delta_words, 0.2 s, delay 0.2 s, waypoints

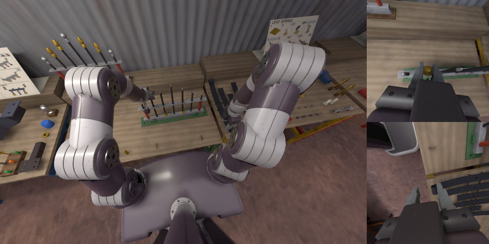R 248 630 337, 0 100 -1, -18 1 98, 46. L -212 606 529, -1 76 65, 100 1 0, 24. Base. Camera 906, 0 87 48, 100 0 0

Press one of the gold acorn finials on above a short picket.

R tipleft 1 L down 12 near 2 tipaway 0 close 23 B499500500
